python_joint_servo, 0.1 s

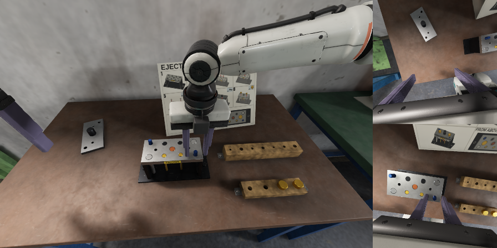R joints 113 16 -109 101 110 -75 74, 407 -30 141, 0 0 -100, 7 -100 0, 42. L joints 122 78 -96 116 -73 109 -139, 348 373 248, 0 0 -100, 2 -100 0, 128. Torso joints 355. Base. Camera 151 0 507, 71 0 -71, 0 -100 0
right.servo_j([1.971, 0.288, -1.898, 1.767, 1.919, -1.311, 1.296])
right.gripper.move(0.042)
left.servo_j([2.124, 1.366, -1.676, 2.023, -1.267, 1.910, -2.421])
left.gripper.move(0.128)
torso.move(0.355)
base.move(0.000, 0.000, 0.000)

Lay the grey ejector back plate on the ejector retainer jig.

right.servo_j([1.992, 0.333, -1.865, 1.791, 1.935, -1.354, 1.195])
left.servo_j([2.091, 1.338, -1.692, 1.981, -1.300, 1.874, -2.330])
left.gripper.move(0.088)
